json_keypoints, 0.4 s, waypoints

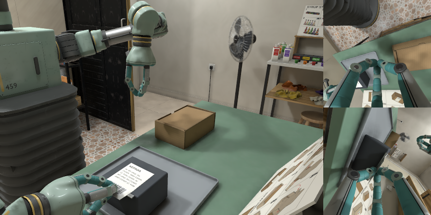R 611 -87 88, 0 94 -33, 0 33 94, 0, tips 0 -9 146, 5 4 147, -6 4 146. L 420 224 187, 2 -14 -99, -18 97 -14, 0, tips 0 9 146, 7 -3 147, -6 -3 146. Base. Camera 963 -360 454, -56 73 -38, 79 61 1
{"right": {"points": [610.4, -200.1, 127.8, 610.6, -90.3, 78.2, 610.6, -83.6, 97.1], "thumb": [0.0, -9.0, 145.9], "index": [4.7, 3.8, 147.1], "middle": [-6.1, 3.9, 146.2]}, "left": {"points": [418.4, 240.4, 305.5, 418.6, 233.7, 185.2, 422.2, 214.2, 188.0], "thumb": [0.0, 8.6, 146.4], "index": [7.4, -2.8, 146.5], "middle": [-5.5, -3.2, 146.5]}, "base": [0.0, 0.0, 0.000]}

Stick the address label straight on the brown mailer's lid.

{"right": {"points": [610.7, -200.1, 141.2, 611.1, -91.2, 89.5, 611.1, -83.5, 110.8], "thumb": [0.0, 2.4, 138.9], "index": [-12.9, -7.4, 135.1], "middle": [9.2, -5.2, 135.0]}, "left": {"points": [418.8, 240.4, 305.2, 419.0, 233.8, 185.0, 422.5, 214.3, 187.8], "thumb": [0.0, 5.0, 145.1], "index": [3.3, -0.1, 144.0], "middle": [-1.3, -1.0, 144.0]}}
